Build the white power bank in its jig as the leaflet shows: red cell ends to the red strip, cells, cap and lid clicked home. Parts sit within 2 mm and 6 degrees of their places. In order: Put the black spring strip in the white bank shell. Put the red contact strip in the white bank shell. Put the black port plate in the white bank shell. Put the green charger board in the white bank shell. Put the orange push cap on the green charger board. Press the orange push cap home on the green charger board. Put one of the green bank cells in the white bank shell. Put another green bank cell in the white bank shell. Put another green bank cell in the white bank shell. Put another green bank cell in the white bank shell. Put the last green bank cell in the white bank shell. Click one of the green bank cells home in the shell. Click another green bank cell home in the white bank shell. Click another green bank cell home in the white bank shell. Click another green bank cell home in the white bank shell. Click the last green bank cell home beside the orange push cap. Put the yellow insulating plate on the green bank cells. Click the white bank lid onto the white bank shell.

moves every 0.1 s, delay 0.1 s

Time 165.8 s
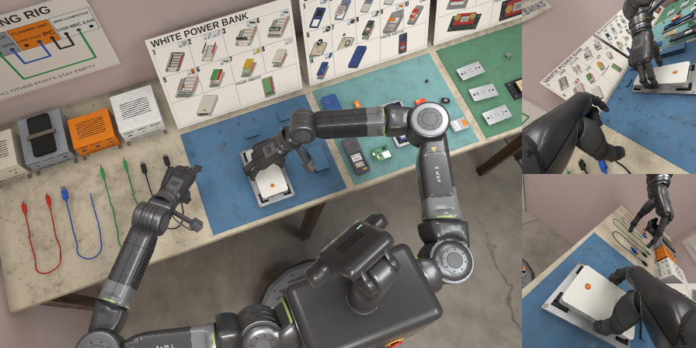C571 R499810364500600500406500466075t515503624i524593625m506593625r490543556l478542551e598748371 L448793348509597524467526409050t515497625i516409625m507456574r490460566l478461559e414747241

R502510499t503539495i499480500m500482499r500500499
R502512499l501500499
R501513499m500483498
Re497501500
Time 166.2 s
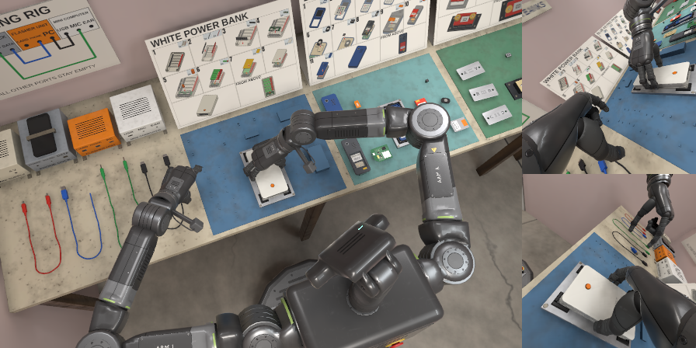C571 R499810364499600500406500467075t514502624i524592625m506592625r490543556l478542551e597749371 L449793348509597524467526409050t515497625i516409625m507456574r490460566l478461559e414747241

hold
R502509500
R502506500
R502503500
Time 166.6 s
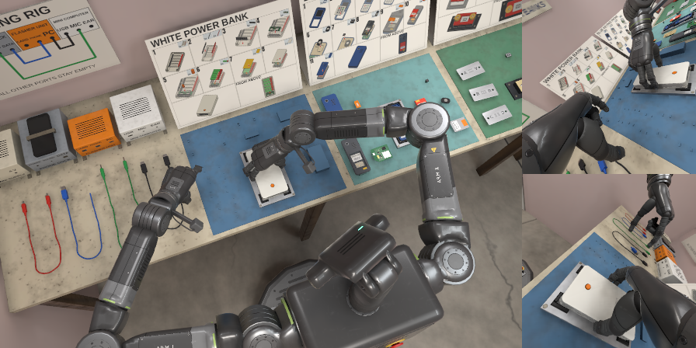C571 R499810364500600500406500466075t515502624i524592625m506592625r490543556l478542550e597748371 L448793348509597524467526409050t515497625i516409625m507456574r490460566l478461559e414747241

R502500499
R502500499
R502500499
hold
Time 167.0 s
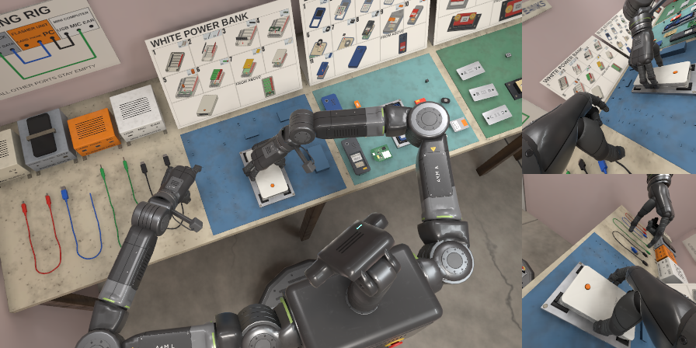C571 R499810364500600500406500466075t515502624i524592625m506592625r490543556l478542550e597748371 L448793348509597524467526409050t515497625i516409625m507456574r490460566l478461559e414747241

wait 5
Rt501520500i499490501m500491500
R502501499t500499500i500499500m500499500
Ri500501500m500501500
Rt500499500i500501500m500501500
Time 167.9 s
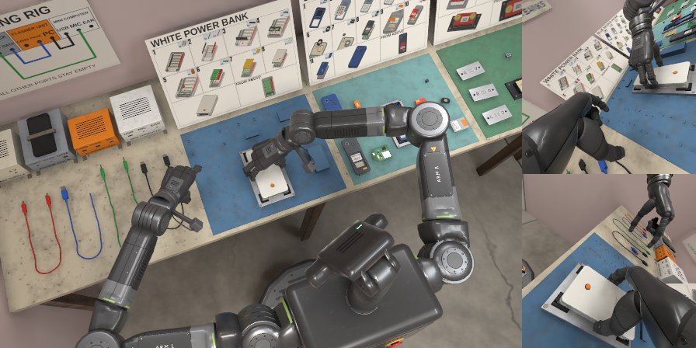C571 R499810364500600500406500466079t514500624i524593625m506594625r490543556l478542550e597748371 L448793348509597524467526409050t515497625i516409625m507456574r490460566l478461559e414747241

R502498500t500499500i500502500m500502500
R502494500t500498500i500502500m500502500
R502486500t500492500i500505501m500508500r500498504l500499503
R504478501500502501500t501494500i500507500
